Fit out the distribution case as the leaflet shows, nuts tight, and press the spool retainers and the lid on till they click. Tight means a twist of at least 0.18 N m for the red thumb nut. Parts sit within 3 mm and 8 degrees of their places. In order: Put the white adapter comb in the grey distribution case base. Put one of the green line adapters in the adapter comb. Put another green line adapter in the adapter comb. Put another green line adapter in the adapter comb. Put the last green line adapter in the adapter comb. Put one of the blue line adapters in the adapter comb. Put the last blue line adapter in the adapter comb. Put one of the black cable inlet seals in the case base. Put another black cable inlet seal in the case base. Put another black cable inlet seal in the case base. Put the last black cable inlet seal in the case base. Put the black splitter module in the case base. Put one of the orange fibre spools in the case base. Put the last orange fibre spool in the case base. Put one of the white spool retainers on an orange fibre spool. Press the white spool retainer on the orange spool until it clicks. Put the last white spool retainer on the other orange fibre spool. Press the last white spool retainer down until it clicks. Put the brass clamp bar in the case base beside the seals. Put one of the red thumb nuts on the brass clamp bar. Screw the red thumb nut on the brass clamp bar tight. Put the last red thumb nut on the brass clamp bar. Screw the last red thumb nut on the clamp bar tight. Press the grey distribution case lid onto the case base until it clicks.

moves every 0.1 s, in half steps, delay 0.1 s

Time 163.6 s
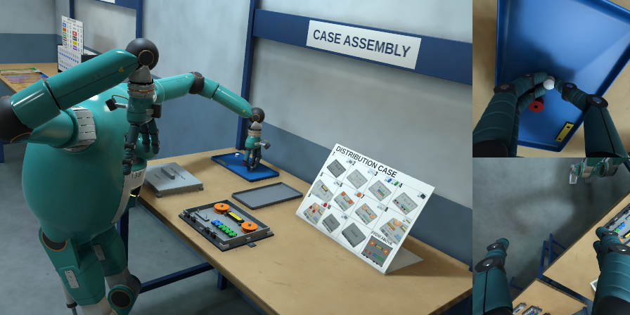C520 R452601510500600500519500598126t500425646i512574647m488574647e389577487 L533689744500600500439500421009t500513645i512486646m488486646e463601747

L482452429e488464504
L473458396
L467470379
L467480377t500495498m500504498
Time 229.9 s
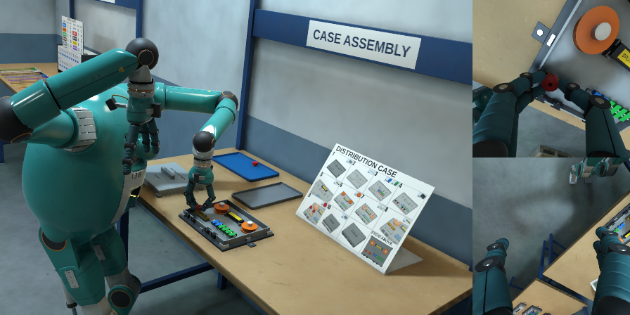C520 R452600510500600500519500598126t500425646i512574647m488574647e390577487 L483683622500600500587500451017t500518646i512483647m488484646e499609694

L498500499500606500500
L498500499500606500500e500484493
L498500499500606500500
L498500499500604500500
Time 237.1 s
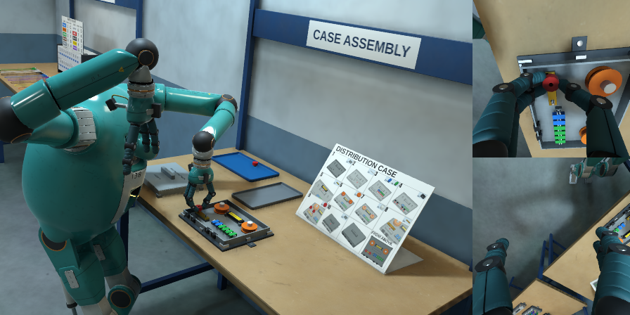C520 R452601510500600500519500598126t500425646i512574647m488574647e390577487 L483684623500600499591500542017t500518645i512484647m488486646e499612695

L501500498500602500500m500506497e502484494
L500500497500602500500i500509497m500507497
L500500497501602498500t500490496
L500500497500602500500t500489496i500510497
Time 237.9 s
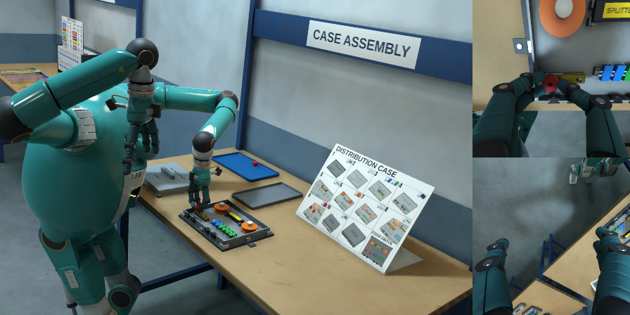C520 R452601510500600500519500598126t500425646i512574647m488574647e390577487 L483684622500600500547500412016t500517645i512484647m488486646e499608693

L498500499500602500500
L498500499500602500500
L498500499500600500500e501486496
L498500499500578500500
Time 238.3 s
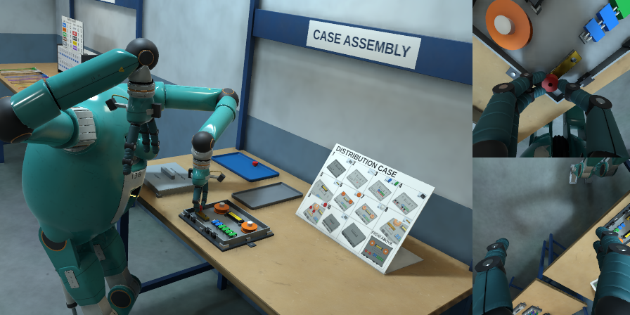C520 R452601510500600500519500598126t500425646i512574647m488574647e390577487 L483684622500600501473501404016t500517645i512484647m488486646e500606693

L498500499500554500500
L498500499499542502500
L500500497499540502500
L500500497500540500500
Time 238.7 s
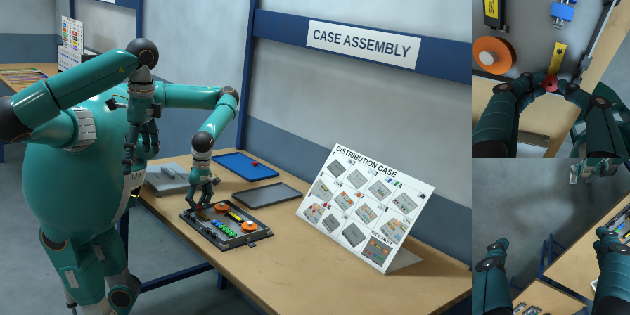C520 R452601510500600500519500598126t500425646i512574647m488574647e390577487 L483684622500600500432500427015t500517645i512484647m488486646e500604692

L498500499500542500500
L498500499500542500500
L498500499500540500500
L500500497500530500500
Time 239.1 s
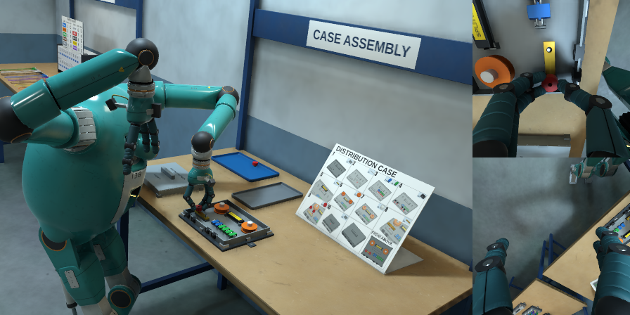C520 R452601510500600500519500598126t500425646i512574647m488574647e390577487 L483684623500600501413501451015t500517645i512484647m488486646e500604692

L500500497499520502500
L500500497499514502500
L500500497500514500500
L500500497500514500500
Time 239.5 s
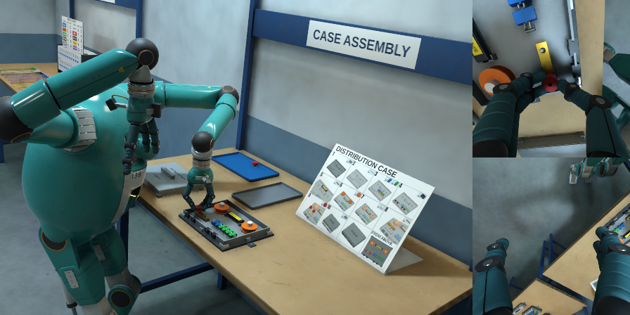C520 R452600510500600500519500598126t500425646i512574647m488574647e390577487 L483684623500600500406500467015t500517645i512484647m488486646e500603692

L500500497500514500500
L500500497500514500500
L500500497500514500500e500492497
L500500497500514500500
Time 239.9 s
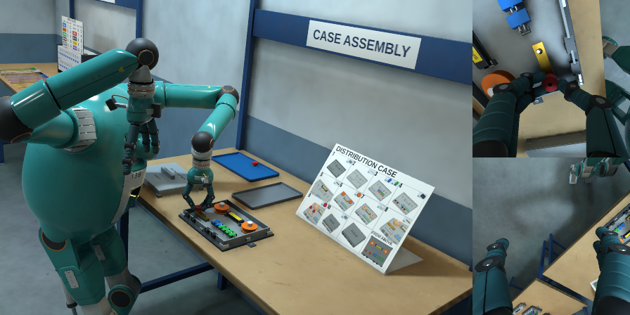C520 R452600510500600500519500598126t500425646i512574647m488574647e390577487 L483684623500600501403500476015t500517645i512484647m488486646e500603692

L500500497500514500500
L500500497499514502500
L500500500500496500500
hold
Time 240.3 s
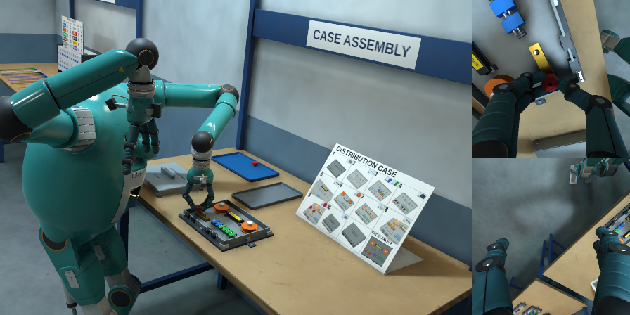C520 R452601510500600500519500598126t500425646i512574647m488574647e389577487 L483684623500600501401500485015t500517645i512484647m488487646e499602692

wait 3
Lt500494498i500507497m500505498
L500498500t500499500i500501500m500501500
Lt500501500i500499500m500499500
Lt500502500i500498500m500497500
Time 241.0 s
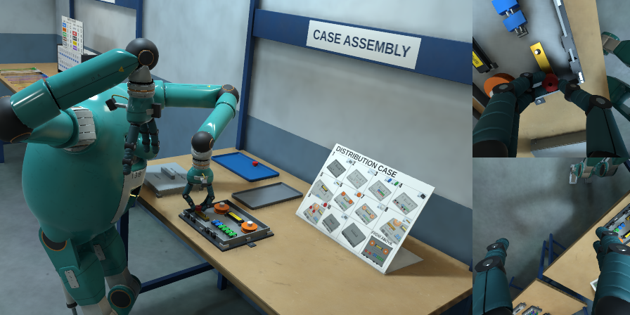C520 R452601510500600500519500598126t500425646i512574647m488574647e389577487 L483684623500600501402501481016t500518645i512483647m488486646e499602692

L500496497t500503500i500497500m500496500
L500490500t500506500i500493500m500492500
L504476508500496500500i500494499m500491500
L510466521500490500500t500503500i500496499
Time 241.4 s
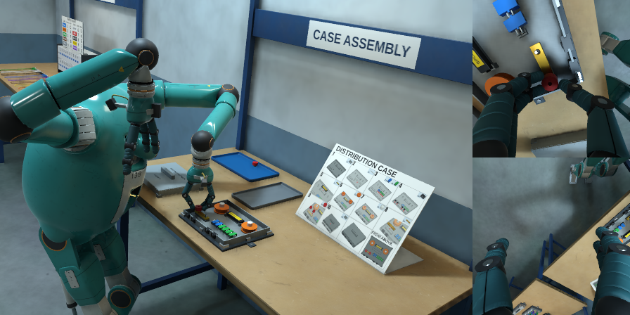C520 R452601510500600500519500598126t500425646i512574647m488574647e389577487 L483682623500600501402501481026t500522645i512479647m488481646e499601693

L523468558500476500500m500497500
L539478595500460500500
L546488615500450500500e452476618
L549492619500448500500e442476615
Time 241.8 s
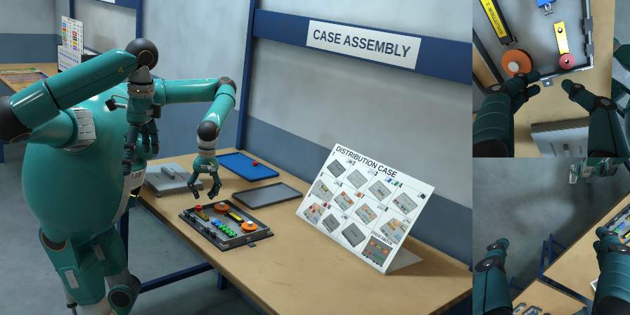C520 R452601510500600500519500598126t500425646i512574647m488574647e389577487 L488676635501600501407501464031t500524645i512476646m488476646e495597706

L549494622500448500500e433480607
L549496619502448501500
L550494620500448500500
L550498620500450500500
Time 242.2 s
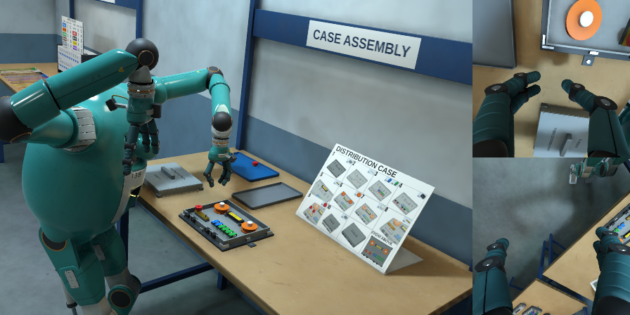C520 R452601510500600500519500598126t500425646i512574647m488574647e389577487 L500675664500600501431500427031t500524645i512476646m488476646e477592734

L550500620500448500500
L550500620500448500500
L550500620502448501500
L550502620503448500500e461490524
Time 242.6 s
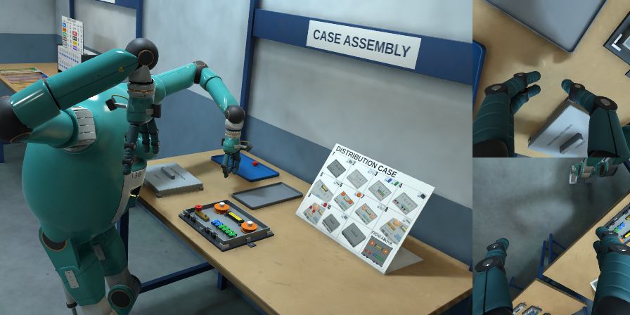C520 R452601510500600500519500598126t500425646i512574647m488574647e389577487 L510675687499600500460499408031t500524645i512476646m488476646e466590743

L550502620501450498500e469490517
L550502620501448498500
L549506622501448498500
L547510621500448500500
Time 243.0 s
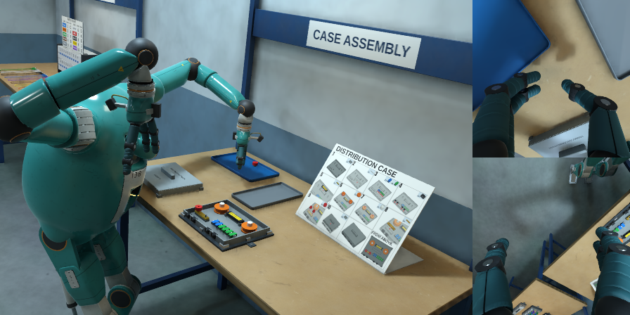C520 R452600510500600500519500598126t500425646i512574647m488574647e389577487 L522675716499600500503500400031t500524645i512476646m488476646e459590747

L550508620501448498500
L551510619501450498500
L549514615501452498500
L543518606503454500500
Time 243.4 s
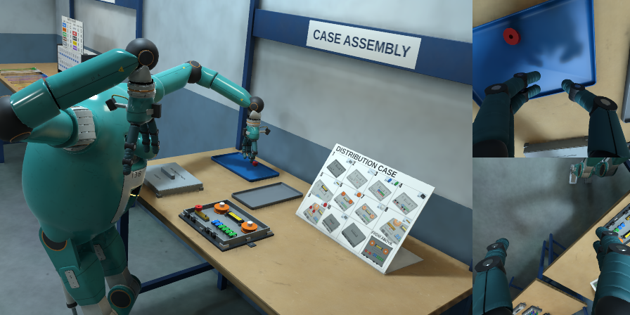C520 R452601510500600500519500598126t500425646i512574647m488574647e389577487 L532677739500600499536499407031t500524645i512476646m488476646e462593747

L532520581503466500500e538526477
L522520549501480498500
L511512522501490498500
hold
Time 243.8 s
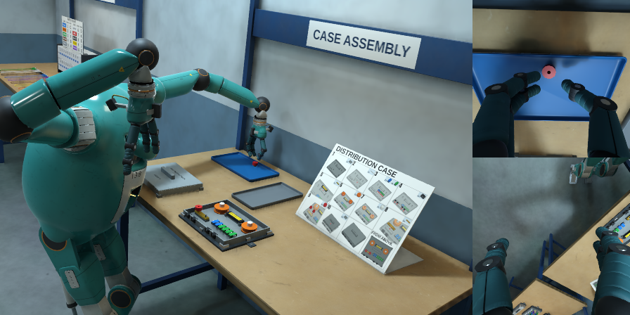C520 R452601510500600500519500598126t500425646i512574647m488574647e389577487 L539681757500600499559499419031t500524645i512476646m488476646e469599742

hold
R500500500
L500502500
L500508500
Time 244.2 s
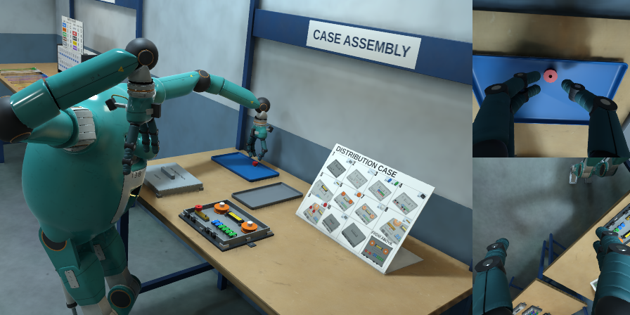C520 R452600510500600500519500598126t500425646i512574647m488574647e389577487 L539682758500600500560500420031t500524645i512476646m488476646e470600742

L500514500
L501524498
L501532498502500501500
L500528500
